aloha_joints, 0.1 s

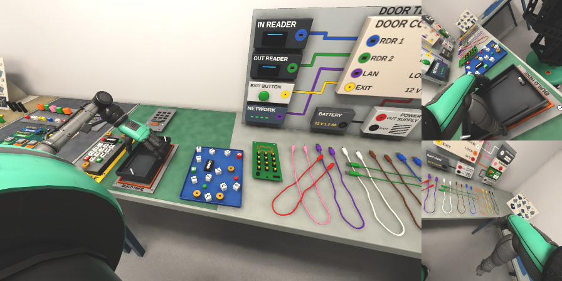R joints 118 106 -68 134 -89 103 -137, 289 -397 363, -1 1 -100, 94 -34 -1, 96, tips 15 -12 123, 21 106 124, 4 106 125, -13 107 122, -28 104 102. L joints -7 62 24 80 98 -96 -87, 348 518 59, 0 -1 -100, -33 94 -1, 96, tips 15 13 122, 21 -111 122, 4 -110 123, -12 -109 120, -28 -102 104. Torso joints 322. Base. Camera 96 47 507, 64 43 -64, 54 -84 -3
[-0.129, 1.084, 0.420, 1.391, 1.718, -1.667, -1.518, 1.00, 0.015, 0.013, 0.122, 0.021, -0.111, 0.122, 0.004, -0.110, 0.123, -0.012, -0.109, 0.120, -0.028, -0.102, 0.104, 2.061, 1.857, -1.180, 2.337, -1.555, 1.795, -2.389, 1.00, 0.015, -0.012, 0.123, 0.021, 0.106, 0.124, 0.004, 0.106, 0.125, -0.013, 0.107, 0.122, -0.028, 0.104, 0.102, 0.322, 0.000, 0.000, 0.000]

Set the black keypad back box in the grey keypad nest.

[-0.127, 1.076, 0.408, 1.383, 1.709, -1.656, -1.529, 0.98, 0.014, 0.007, 0.123, 0.021, -0.103, 0.124, 0.005, -0.107, 0.124, -0.012, -0.108, 0.120, -0.028, -0.102, 0.104, 2.061, 1.858, -1.180, 2.337, -1.555, 1.794, -2.390, 1.00, 0.015, -0.012, 0.123, 0.021, 0.106, 0.124, 0.004, 0.106, 0.125, -0.013, 0.107, 0.122, -0.028, 0.104, 0.102, 0.322, 0.000, 0.000, 0.000]
